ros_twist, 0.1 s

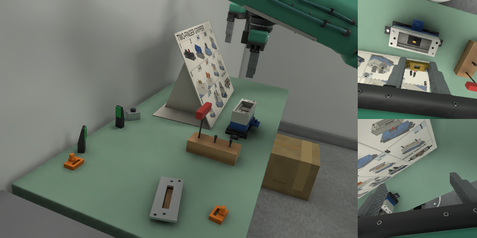R 658 -127 1029, 0 0 -100, 0 -100 0, 110. L 459 95 986, 0 1 -100, -40 92 1, 39. Camera 27 927 1217, 58 -71 -41, -74 -67 12

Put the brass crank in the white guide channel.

right_twist: {linear: {x: 0.002, y: -0.004, z: -0.002}, angular: {x: 0.00, y: 0.00, z: 0.00}}
right_gripper: {position: 0.110}
left_twist: {linear: {x: -0.001, y: -0.015, z: -0.218}, angular: {x: -0.02, y: -0.02, z: -0.20}}
left_gripper: {position: 0.000}
